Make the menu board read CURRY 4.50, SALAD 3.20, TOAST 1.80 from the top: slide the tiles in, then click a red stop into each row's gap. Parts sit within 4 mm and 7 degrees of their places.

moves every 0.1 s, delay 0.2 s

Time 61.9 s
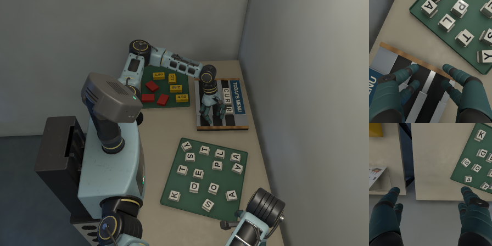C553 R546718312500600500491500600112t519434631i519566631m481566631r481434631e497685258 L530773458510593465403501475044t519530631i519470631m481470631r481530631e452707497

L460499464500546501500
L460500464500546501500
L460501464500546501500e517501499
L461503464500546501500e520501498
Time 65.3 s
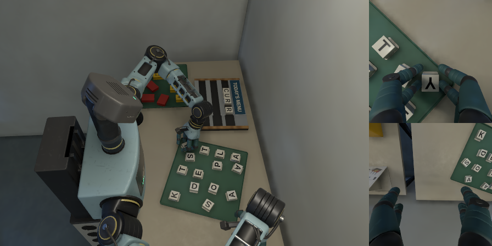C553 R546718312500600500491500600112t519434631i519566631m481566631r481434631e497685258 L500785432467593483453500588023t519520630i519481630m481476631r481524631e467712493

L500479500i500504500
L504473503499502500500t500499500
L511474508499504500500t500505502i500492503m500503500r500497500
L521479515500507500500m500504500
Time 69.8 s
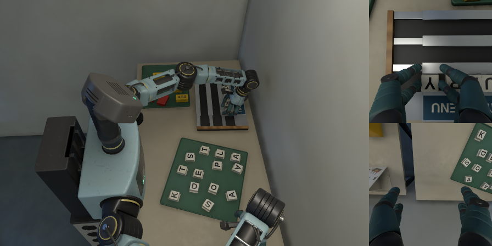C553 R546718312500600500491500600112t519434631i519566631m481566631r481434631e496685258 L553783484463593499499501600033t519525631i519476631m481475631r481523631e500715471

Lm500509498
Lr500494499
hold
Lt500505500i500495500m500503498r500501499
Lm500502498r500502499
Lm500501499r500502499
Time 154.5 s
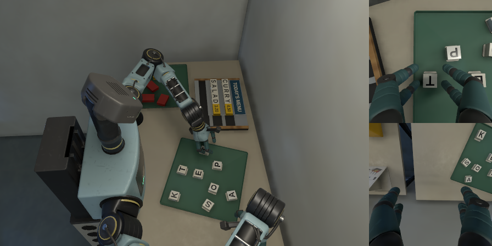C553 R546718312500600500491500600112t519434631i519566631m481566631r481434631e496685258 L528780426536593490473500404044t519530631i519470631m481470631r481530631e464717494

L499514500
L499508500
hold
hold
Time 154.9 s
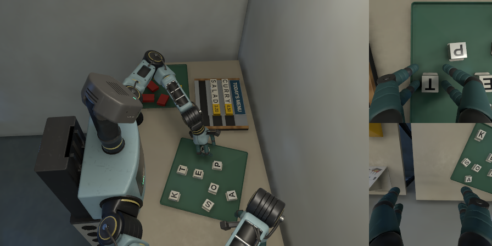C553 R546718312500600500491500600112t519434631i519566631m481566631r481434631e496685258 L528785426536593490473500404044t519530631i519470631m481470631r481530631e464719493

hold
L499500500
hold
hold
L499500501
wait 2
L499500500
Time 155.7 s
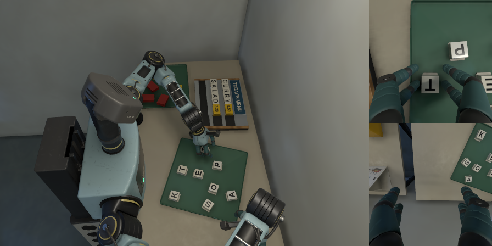C553 R546718312500600500491500600112t519434631i519566631m481566631r481434631e496685258 L528785427536593490473500404044t519530631i519470631m481470631r481530631e464719493

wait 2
Lt500495500i500505500m500505500r500495500
hold
Lm500505500
Lt500496500i500505500m500505500r500495500
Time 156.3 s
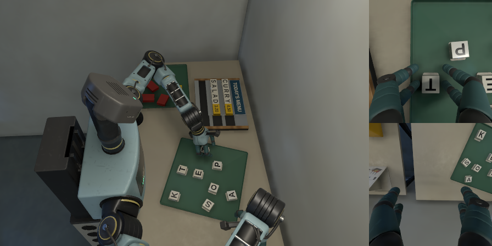C553 R546718312500600500491500600112t519434631i519566631m481566631r481434631e496685258 L528786427536593490473500404040t519528631i519472631m481472631r481528631e464719493

Lt500496500i500505500m500504500r500495500
Lt500499500i500503499m500503499r500497499
Lt500497499i500506498m500508498r500492498
Lt500496499i500507498m500510497r500491497
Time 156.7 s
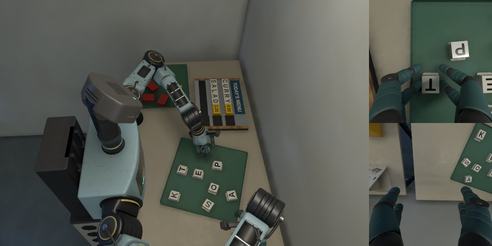C553 R546718312500600500491500600112t519434631i519566631m481566631r481434631e496685258 L528786427536593490473500404030t519523631i519477631m481476631r481525631e464719493

hold
hold
Lr500491498
hold
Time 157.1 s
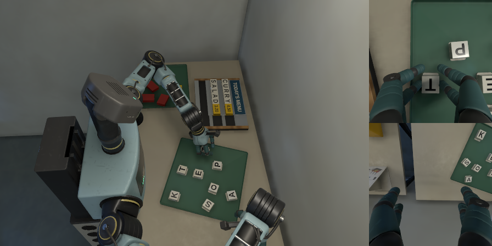C553 R546718312500600500491500600112t519434631i519566631m481566631r481434631e496685258 L528786427536593490473500404019t519519630i519484629m481476631r481524631e464719493

L499494500
L499484500
L499476502500504500500
L499473504500511500500
L499475509500521500500
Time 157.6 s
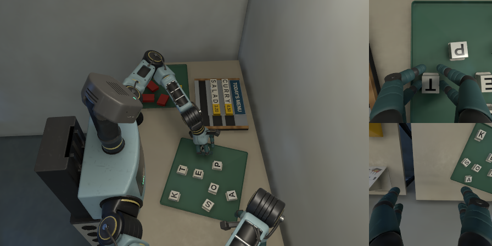C553 R546718312500600500491500600112t519434631i519566631m481566631r481434631e496685258 L528783427536593490473500404019t519519630i519484629m481476631r481524631e463717494

L498480513500532500500
L498485519500539500500
L498490523500543500500
L498494525499544500500
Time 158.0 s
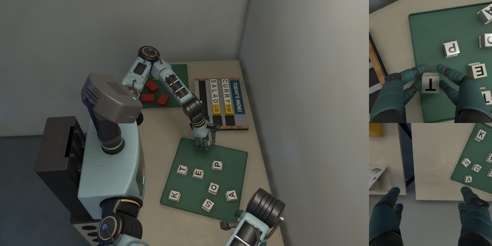C553 R546718312500600500491500600112t519434631i519566631m481566631r481434631e496685258 L527775430532593481448500414018t519519630i519484629m481476631r481524631e457712496

L498497526499544500500
L498499526500544500500
L497500526500544500500
L497500525500544500500
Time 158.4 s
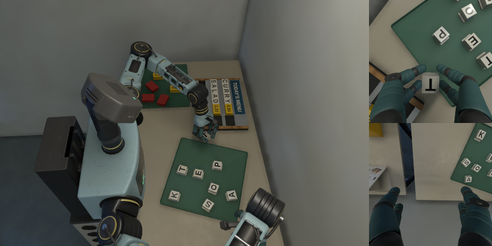C553 R546718312500600500491500600112t519434631i519566631m481566631r481434631e496685258 L526773438518593467413500451018t519519630i519485629m481476631r481524631e452709497

L497499525500545500500
L498499525500545500500
L498500525500545500500
L498500524501544499500e521505496
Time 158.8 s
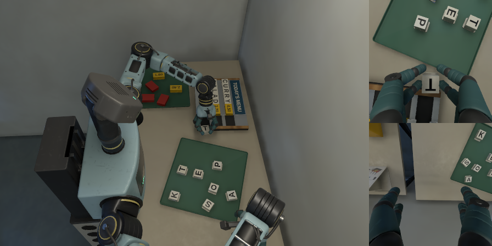C553 R546718312500600500491500600112t519434631i519566631m481566631r481434631e496685258 L525773447500593462400500500018t519519630i519485629m481476631r481524631e456710496

L497500524501544499500e522504495
L497500524501544500500e521503495
L497500524501545500500
L497501525501545500500
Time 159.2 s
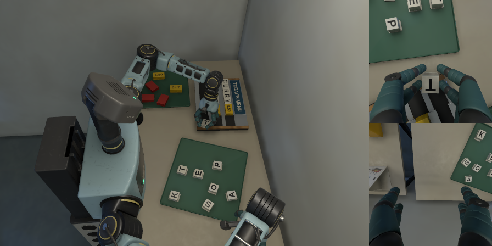C553 R546718312500600500491500600112t519434631i519566631m481566631r481434631e496685258 L524773455482592467413501550018t519519630i519485629m481476631r481524631e462712495

L497502525502545500500
L497505523502544500500
L497507519502544500500
L497509515501540500500
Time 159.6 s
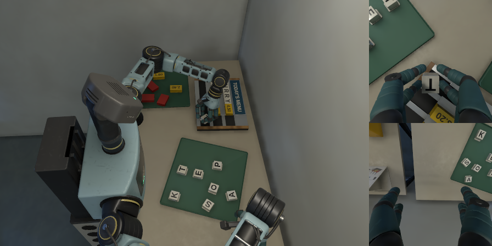C553 R546718312500600500491500600112t519434631i519566631m481566631r481434631e496685258 L523774464467592480450501587018t519519630i519485629m481477631r481524631e467713493

L498510510501532500500
L498509507501521500500
hold
L499502501501504499500
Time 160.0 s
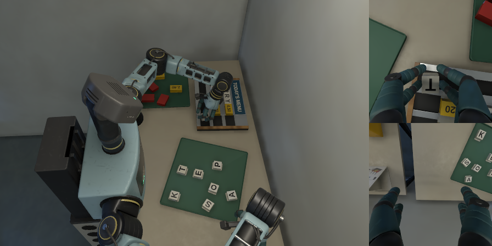C553 R546718312500600500491500600112t519434631i519566631m481566631r481434631e496685258 L522777470462592496492501600018t519519630i519485629m481477631r481524631e470715492

hold
hold
hold
L499505499
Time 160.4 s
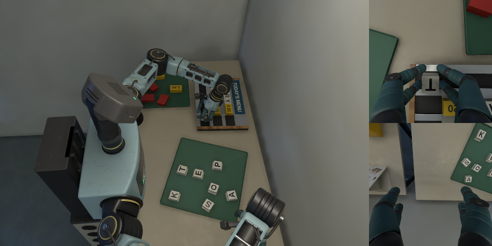C553 R546718312500600500491500600112t519434631i519566631m481566631r481434631e496685258 L522778470463593499498500600018t519519630i519485629m481477631r481524631e470715492

L498510499500501500500
L498513500
L499512500
L500509500
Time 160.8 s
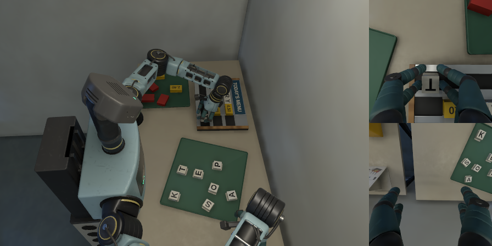C553 R546718312500600500491500600112t519434631i519566631m481566631r481434631e496686258 L522780470462593500499500600018t519519630i519485629m481477631r481524631e470716492

L499507500
hold
hold
hold
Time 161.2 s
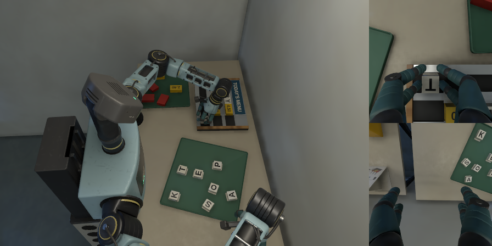C553 R546718312500600500491500600112t519434631i519566631m481566631r481434631e496685258 L522783470462593500499500600018t519519630i519485629m481477631r481524631e470717492

L499500505
L499500513
L499500524
L499500531
L499500532
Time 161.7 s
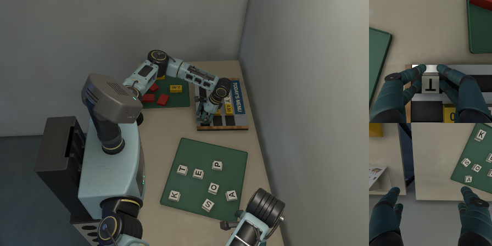C553 R546718312500600500491500600112t519434631i519566631m481566631r481434631e496686258 L522783473463593500499500600018t519519630i519485629m481477631r481524631e469716492

L498500528
L498500518
L499500509
hold
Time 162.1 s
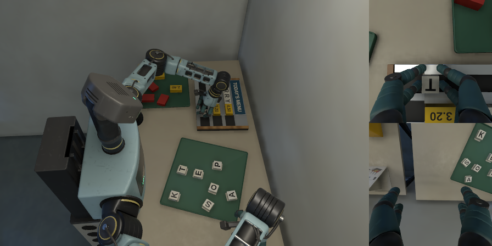C553 R546718312500600500491500600112t519434631i519566631m481566631r481434631e496686258 L522783483462593499499500600018t519519630i519485629m481477631r481524631e468716493

hold
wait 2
Lt500503500i500496500m500505498r500495498
Lt500508501i500490502m500499500r500501500
Lt500510501i500486502m500494500r500505500
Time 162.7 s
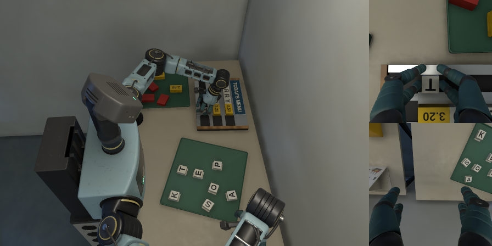C553 R546718312500600500491500600112t519434631i519566631m481566631r481434631e496685258 L522783484463593500499500600019t519519630i519484629m481476631r481524631e468716493

Lt500508501m500494501r500506501
Lm500494501
Lm500497500
Lt500501500m500499500r500501500
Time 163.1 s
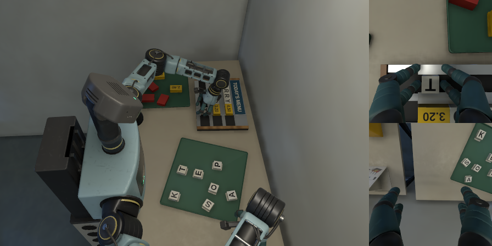C553 R546718312500600500491500600112t519434631i519566631m481566631r481434631e496686258 L522784484462593500499500600042t519529631i519471631m481471631r481529631e468716493

L499497499
L499488500
L499479499
L499476493500497500500
L500478484500493500500
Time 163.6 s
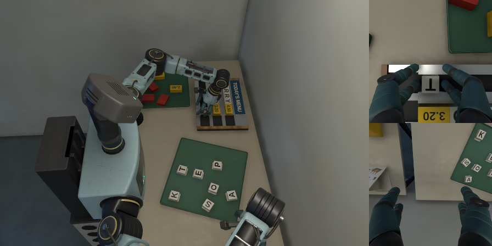C553 R546718312500600500491500600112t519434631i519566631m481566631r481434631e496685258 L522780484463593500499500600044t519530631i519470631m481470631r481530631e467715493

L501483472500488500500e505495499
L502487460500484500500
L502492447500481501500
L503495437499480501500
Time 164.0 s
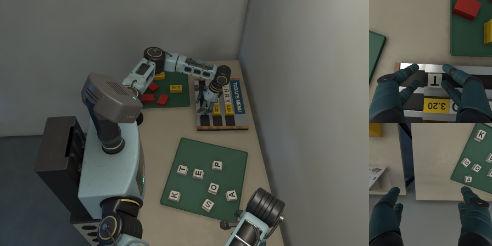C553 R546718312500600500491500600112t519434631i519566631m481566631r481434631e496685258 L522775478463593497490500599044t519530631i519470631m481470631r481530631e468713493

L504498432499480500500
L504499430499480500500
L503500429499480500500
L503499429499480500500e523506488
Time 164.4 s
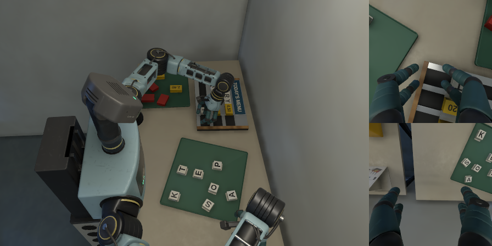C553 R546718312500600500491500600112t519434631i519566631m481566631r481434631e496685258 L524773458465593489468499595044t519530631i519470631m481470631r481530631e473715491

L503499429499480500500
L503499429499479500500
L503500429499479500500
L504500429499480500500
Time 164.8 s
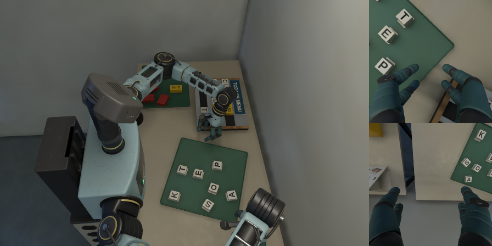C553 R546718312500600500491500600112t519434631i519566631m481566631r481434631e496685258 L526773434468593481447499585044t519530631i519470631m481470631r481530631e481718487

L504500429499480499500
L503500429499480499500
L503501429498480499500e529509469
L503503430498480499500e528508467
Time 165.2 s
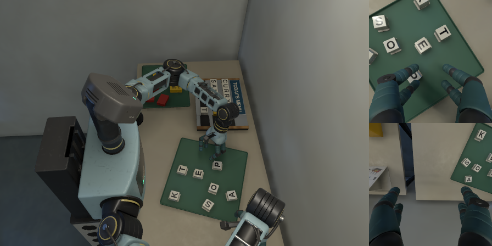C553 R546718312500600500491500600112t519434631i519566631m481566631r481434631e496685258 L528773410473593475428499570044t519530631i519470631m481470631r481530631e491721478

L503505437499480499500
L501508447499480500500
L501509461499483500500
L500509473499488499500
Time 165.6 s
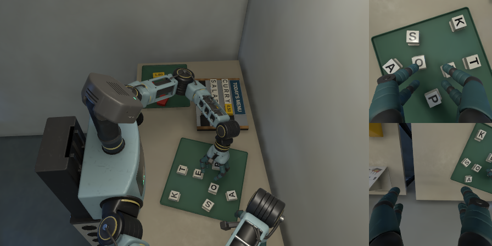C553 R546718311500600500491500600112t519434631i519566631m481566631r481434631e496685258 L530775385481593469413499549044t519530631i519470631m481470631r481530631e500724468

L500506485499493499500
hold
hold
hold
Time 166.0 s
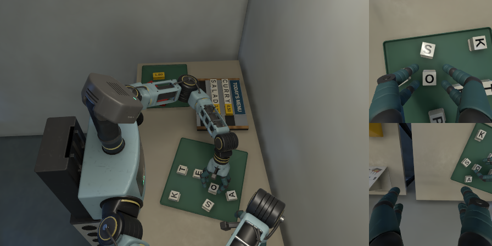C553 R546718311500600500491500600112t519434631i519566631m481566631r481434631e496685258 L530777378485593466408499539044t519530631i519470631m481470631r481530631e502726464

hold
L499506501
L499513501
L499519501
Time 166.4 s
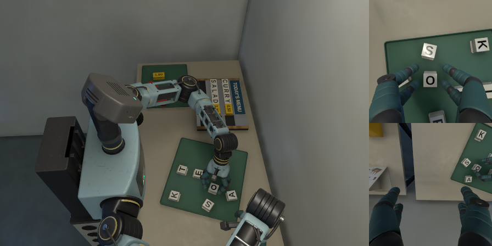C553 R546718311500600500491500600112t519434631i519566631m481566631r481434631e496685258 L530777377485593466408500539044t519530631i519470631m481470631r481530631e502726464

L499520500
L499516500
L498511500
L499506501
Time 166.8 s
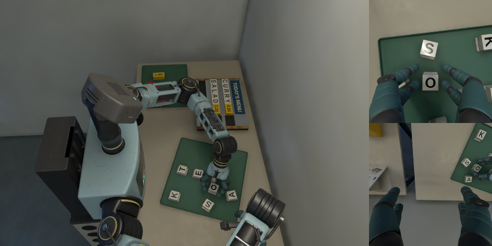C553 R546718311500600500491500600112t519434631i519566631m481566631r481434631e496685258 L530784377485593466408499539044t519530631i519470631m481470631r481530631e501729463

hold
hold
hold
hold
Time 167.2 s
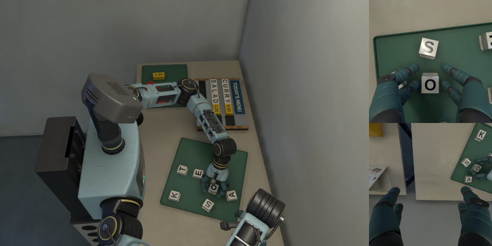C553 R546718311500600500491500600112t519434631i519566631m481566631r481434631e496685258 L530786377485593466408500539044t519530631i519470631m481470631r481530631e501730463

hold
L499499501
L499498501
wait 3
Lt500495500i500505500m500505500r500495500
hold
Lt500495500m500505500r500495500
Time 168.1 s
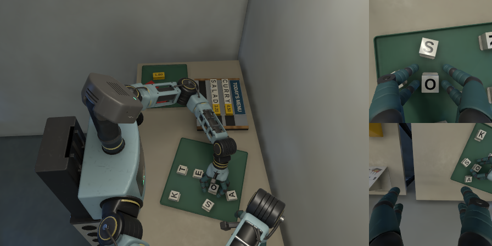C553 R546718311500600500491500600112t519434631i519566631m481566631r481434631e496685258 L530785378485593466408500539042t519529631i519471631m481470631r481530631e501730463

Lt500495500i500505500m500506500r500494500
Lt500498500i500502500m500502500r500498500
Lt500497499i500505499m500506498r500494498
Lt500495499i500508498m500510497r500490497
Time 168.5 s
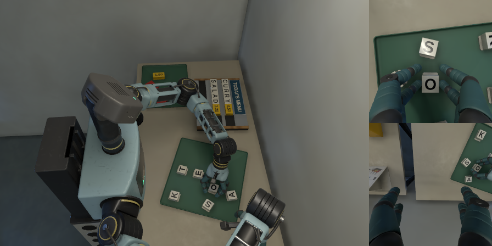C553 R546718311500600500491500600112t519434631i519566631m481566631r481434631e496685258 L530785378485593466408500539031t519523631i519477631m481475632r481525632e501730463

Lt500495499i500508498m500510497r500490497
Lt500497499
hold
L499498501
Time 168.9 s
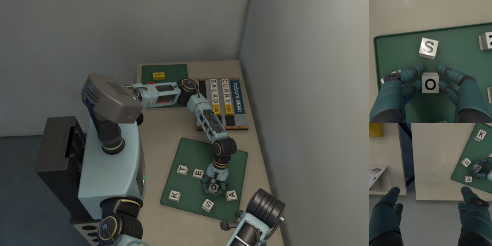C553 R546718311500600500491500600112t519434631i519566631m481566631r481434631e496685258 L530785378485593466408500539018t519518630i519484629m481476631r481524631e501730463

L499489501
L499479502
L498473507500504499500
L498474515500508500500
L497478528500514500500e495486515
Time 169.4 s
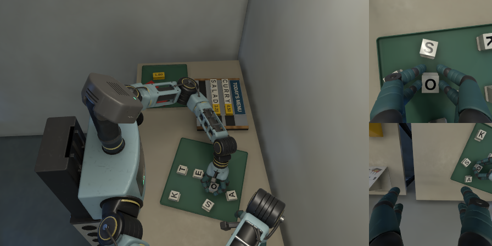C553 R546718311500600500491500600112t519434631i519566631m481566631r481434631e496685258 L530780378485593466408500539018t519518629i519485629m481476631r481524631e501728464

L497483539500518500500e490486521
L496489552500521500500e483488527
L495493562500522501500e478490530
L494497567500522501500e474490531
